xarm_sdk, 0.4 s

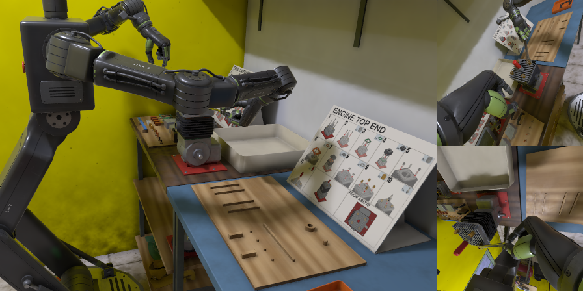R 483 -183 245, -66 74 -11, 13 -4 -99, 0, tips 17 40 124, 17 49 124, 6 46 62, -11 43 55, -22 42 51. L 349 121 342, 0 1 -100, -77 64 0, 10, tips 15 -29 124, 15 -65 126, 6 -44 74, -10 -40 66, -22 -39 60. Base. Camera 11 -1223 559, 38 86 -35, 92 -39 4
right.set_servo_cartesian([482.5, -182.6, 245.3, -96.6, -3.8, 41.9])
right.set_gripper_position(0)
right.move_thumb(16.9, 39.7, 123.6)
right.move_index(17.1, 49.2, 124.3)
right.move_middle(6.2, 45.6, 62.3)
right.move_ring(-10.5, 43.2, 55.4)
right.move_little(-22.3, 41.6, 51.0)
left.set_servo_cartesian([349.4, 121.4, 342.2, 179.7, 0.4, -129.7])
left.set_gripper_position(88)
left.move_thumb(15.1, -29.3, 123.9)
left.move_index(14.9, -64.8, 125.9)
left.move_middle(6.4, -43.6, 74.2)
left.move_ring(-10.0, -40.4, 66.1)
left.move_little(-21.7, -38.6, 59.6)
base.move(0.0, 0.0, 0.0)

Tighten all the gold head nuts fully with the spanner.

right.set_servo_cartesian([465.9, -188.5, 244.9, -96.7, -3.9, 35.5])
right.set_gripper_position(1)
right.move_thumb(22.9, 81.6, 96.7)
right.move_index(24.3, 16.2, 103.3)
right.move_middle(6.2, 45.2, 62.0)
right.move_ring(-10.2, 43.5, 55.1)
right.move_little(-21.8, 42.1, 50.3)
left.set_servo_cartesian([349.3, 121.3, 342.3, 179.8, 0.5, -129.7])
left.set_gripper_position(85)
left.move_thumb(14.9, -29.1, 123.9)
left.move_index(14.6, -64.6, 125.8)
left.move_middle(6.3, -42.9, 73.7)
left.move_ring(-10.4, -39.7, 65.5)
left.move_little(-21.5, -38.6, 59.6)
base.move(0.0, 0.1, 0.0)
